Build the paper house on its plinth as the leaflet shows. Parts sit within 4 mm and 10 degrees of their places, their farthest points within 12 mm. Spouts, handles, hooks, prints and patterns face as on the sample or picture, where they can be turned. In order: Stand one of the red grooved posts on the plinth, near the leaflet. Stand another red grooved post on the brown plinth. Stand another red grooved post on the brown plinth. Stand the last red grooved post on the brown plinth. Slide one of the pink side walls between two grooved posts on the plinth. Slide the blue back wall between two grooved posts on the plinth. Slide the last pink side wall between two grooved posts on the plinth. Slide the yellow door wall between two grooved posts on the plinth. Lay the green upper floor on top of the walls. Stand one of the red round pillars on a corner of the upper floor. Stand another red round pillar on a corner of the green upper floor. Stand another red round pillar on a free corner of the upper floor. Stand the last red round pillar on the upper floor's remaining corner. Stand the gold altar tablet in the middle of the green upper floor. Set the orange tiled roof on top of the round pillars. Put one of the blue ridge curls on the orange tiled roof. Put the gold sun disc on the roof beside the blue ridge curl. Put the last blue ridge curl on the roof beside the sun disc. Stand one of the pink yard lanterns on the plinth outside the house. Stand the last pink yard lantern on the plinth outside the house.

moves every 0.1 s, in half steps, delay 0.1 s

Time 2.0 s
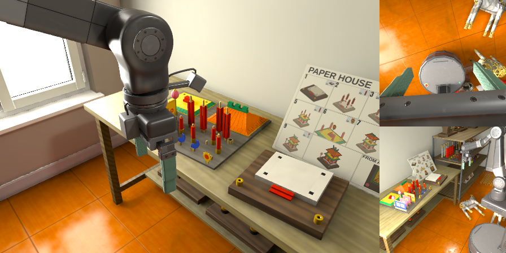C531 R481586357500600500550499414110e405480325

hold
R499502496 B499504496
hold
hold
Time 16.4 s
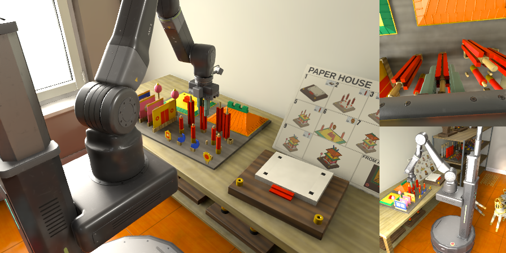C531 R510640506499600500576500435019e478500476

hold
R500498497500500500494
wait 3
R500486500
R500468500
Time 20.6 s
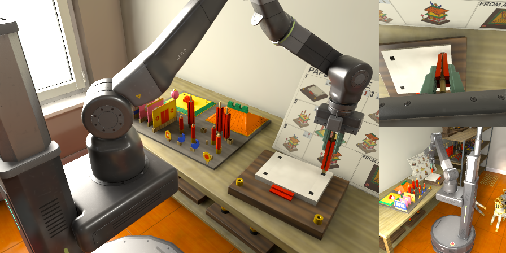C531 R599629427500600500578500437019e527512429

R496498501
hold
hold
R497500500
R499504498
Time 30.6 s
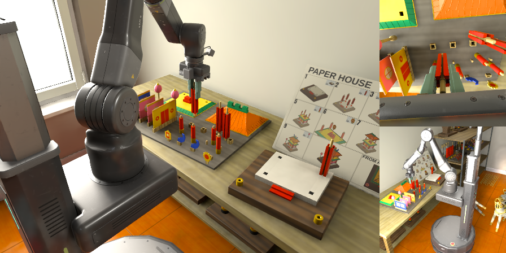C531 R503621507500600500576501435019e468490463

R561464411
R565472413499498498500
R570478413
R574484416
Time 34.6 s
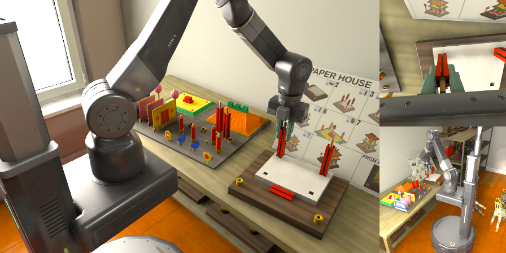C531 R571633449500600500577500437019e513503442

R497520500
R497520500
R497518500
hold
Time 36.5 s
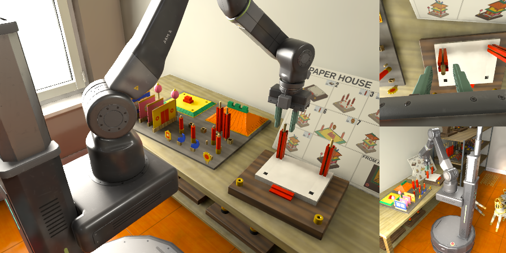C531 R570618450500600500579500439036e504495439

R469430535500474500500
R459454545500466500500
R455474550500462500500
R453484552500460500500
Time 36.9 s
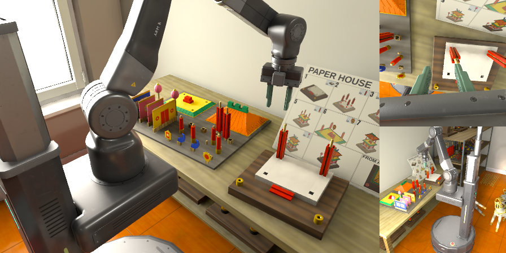C531 R564607457501600500589500455042e496490439

R453494552500460500500
R453498552500460500500
R453502552500462500500
R452504550500462500500
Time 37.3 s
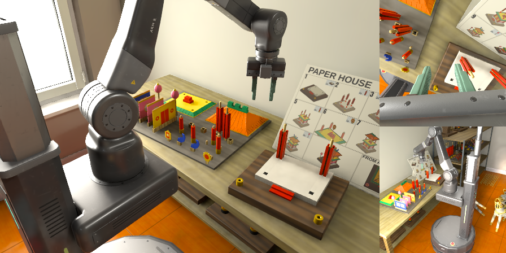C531 R555606468501600500599499483042e489488442

R455508550501460502500
R455510550501460502500
R455514550500462500500
R453514552500462500500
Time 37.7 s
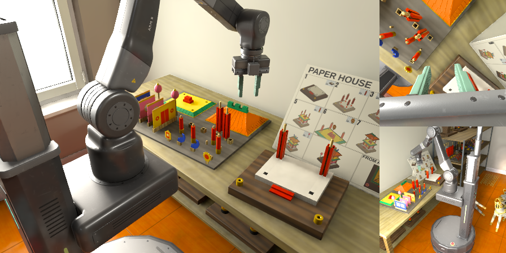C531 R544609481500600500599500516042e484488448

R453516552500460500500
R455520550501460502500
R454524549501462502500
R455526550500462500500
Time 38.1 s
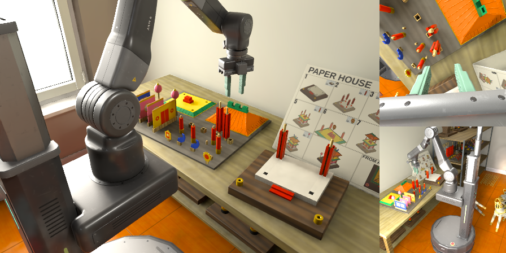C531 R536612491500600500592500540042e482489452

R456528548502464499500
R460530544503466500500
R473530530501476502500
R483524517500486500500
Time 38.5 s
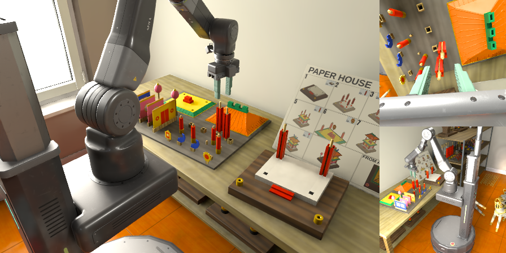C531 R526620501500600500577500563042e480492461

R492514506
hold
hold
hold
hold
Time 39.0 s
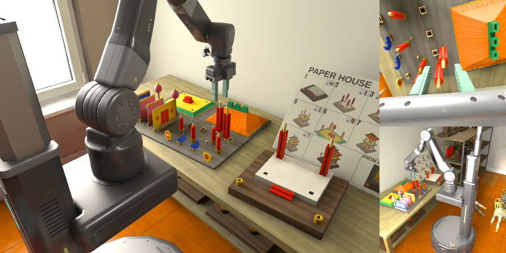C531 R526622502500600500576500565042e480493463

hold
R500498497
hold
R500498497
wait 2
R499508498
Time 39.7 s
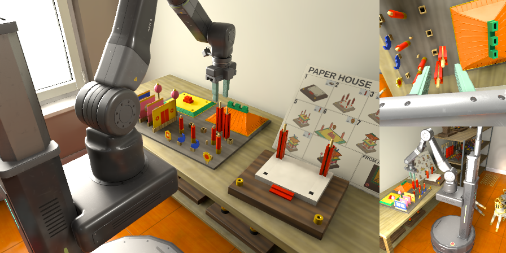C531 R526622502500600500576500565042e480493463

R499520498
R497540500
R497556500
R499564498
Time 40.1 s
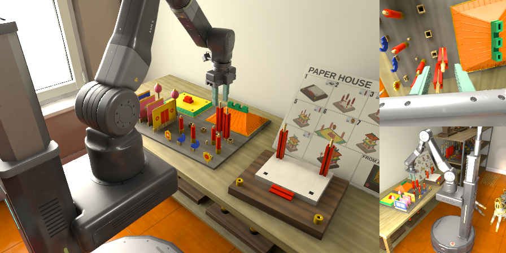C531 R526628502500600500576500565042e482495465

R499560498
R499546498
R499528498
R499512498
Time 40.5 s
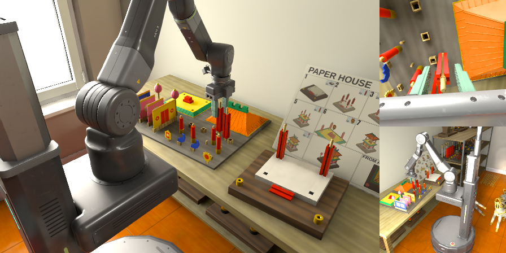C531 R526640502500600500576500565042e487502473

hold
hold
R500498500500500500472
hold
hold
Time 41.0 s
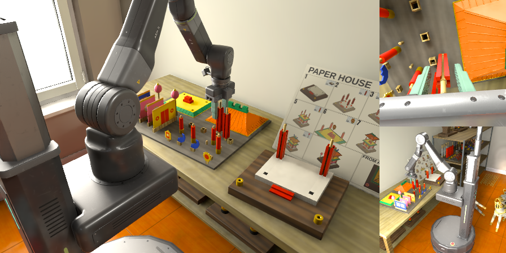C531 R526640502500600500576500565042e487503474

hold
hold
hold
R499498498500500500495
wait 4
R499486498
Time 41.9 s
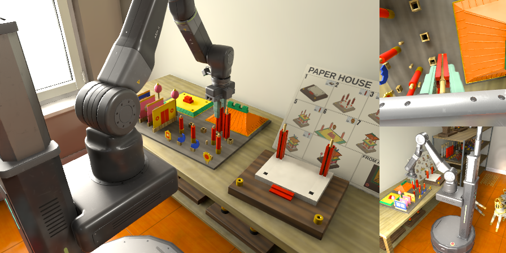C531 R526640502500600500576500565019e487503473

R500470497
R502448496
R509432496500502500500
R535432487500510500500
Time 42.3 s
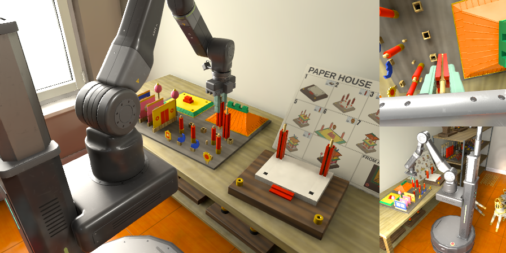C531 R527630502500600500576500565019e484497468

R565442474500520500500
R588454465500526500500
R594464459500530500500
R595472450500532500500
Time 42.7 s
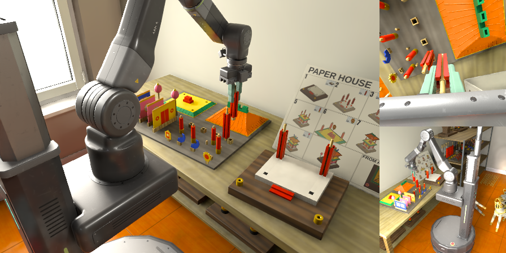C531 R543620495500600500586500550019e489495460

R593478444500534500500
R591482438499536498500
R585484433499538498500
R579488425500538500500
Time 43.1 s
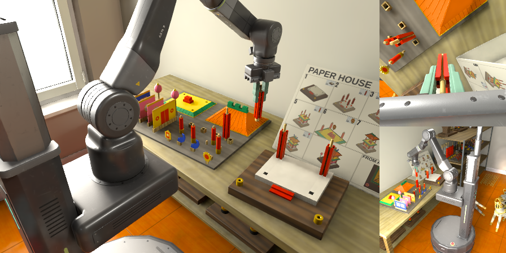C531 R561617484500600500596500529019e497497455

R572490420500538500500
R564494415499538498500
R555496410499538498500
R546498404499538498500
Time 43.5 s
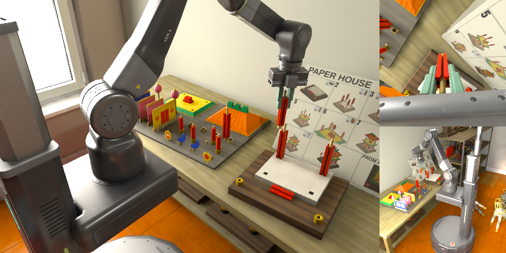C531 R577615465499600500600501498019e507499446

R538500400499538498500
R529504397500538500500
R521508393500536500500
R512510392499536498500
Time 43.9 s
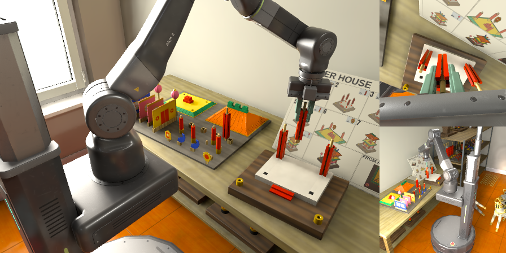C531 R584616443499600501595501470019e512500435

R505514392499536498500
R498518392500534500500
R492524394498532501500
R488532402497528500500
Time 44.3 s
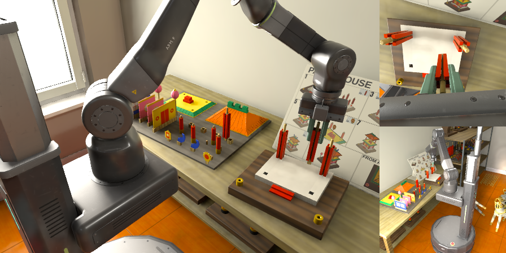C531 R585620422500600501586501450019e515500427

R487540418499522498500
R488536447500514500500
R491528474500508500500
R495516494
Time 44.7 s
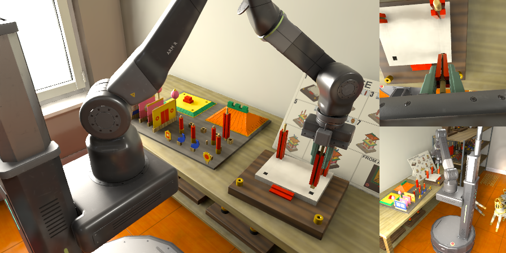C531 R583628407499600500578501437019e519503419

hold
hold
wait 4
R497496502
hold
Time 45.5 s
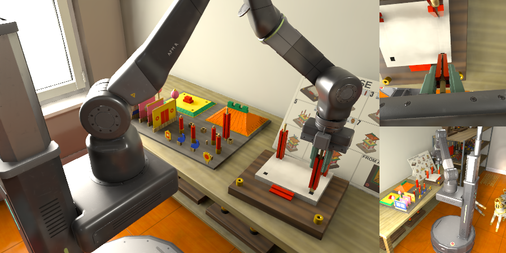C531 R583629407500600500578500437019e520504419

R497498500
hold
hold
R497502500
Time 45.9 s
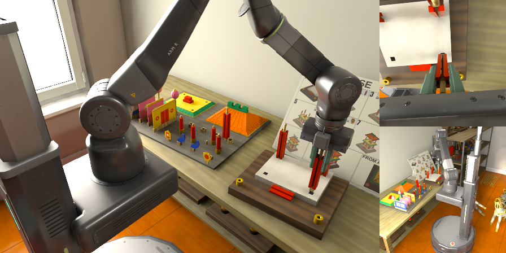C531 R583629407500600500578500437019e520504419

R497506500
R496510498
R496510498
R497510500
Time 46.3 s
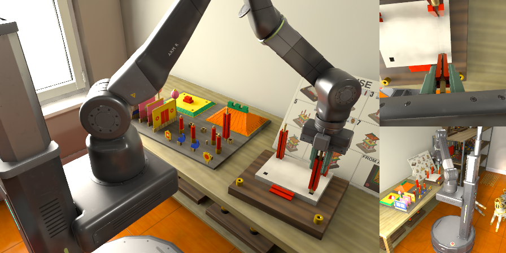C531 R583631407500600500578500437019e521505419

R497510500
R498510501
R497510500
R497512500
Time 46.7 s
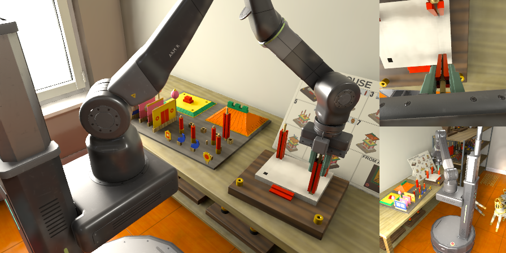C531 R583633407500600500578500437019e522506419

R497514500
R498516501
R498516501
R497516500
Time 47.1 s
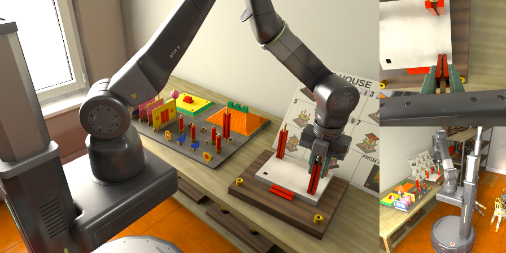C531 R583635407500600500578500437019e523507419

R497516500499500498504
hold
R497518500500500500500
hold
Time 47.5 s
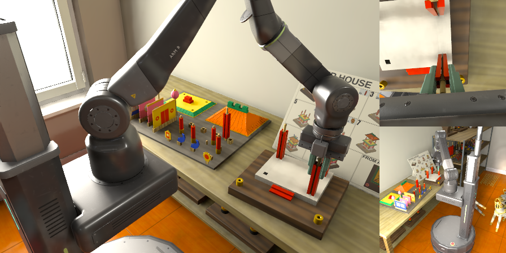C531 R583635407500600500578500437019e523507419

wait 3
R497512500500500500517
R497506500
hold
R497504500
hold
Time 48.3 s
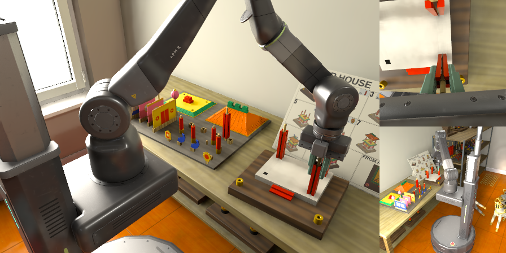C531 R583635407500600500578500437023e523507419

hold
hold
hold
hold
R498486501
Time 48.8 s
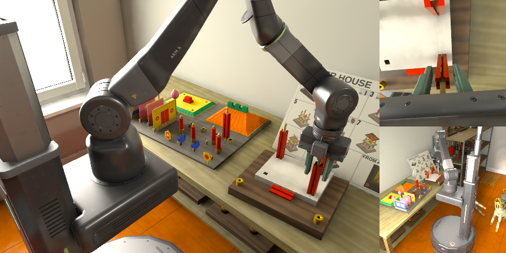C531 R583635407500600500578500437036e523507419

R498468501
R497440500
R497420500500500500506
R497416500
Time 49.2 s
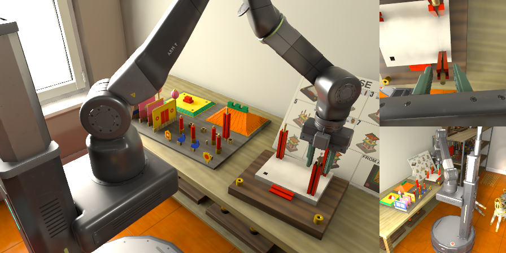C531 R582624407500600500578500437036e517501419

R496426505
R485444523500502500500
R470460544
R455474568500504500500
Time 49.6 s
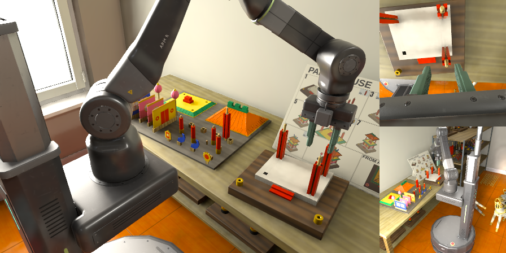C531 R580612412500600500577500437042e508495420

R447480583500504500500
R441486593500504500500
R440492591500506500500
R440496591
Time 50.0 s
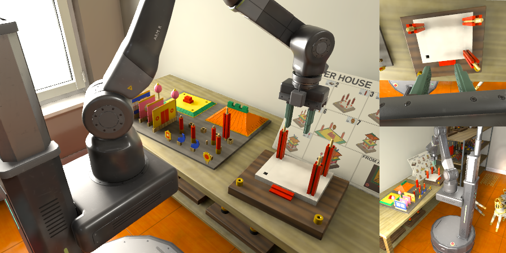C531 R570609428500600499575499434042e501491426

R441498593503504500500
R441500593503506500500
R441502593500506500500
R439504592500504500500
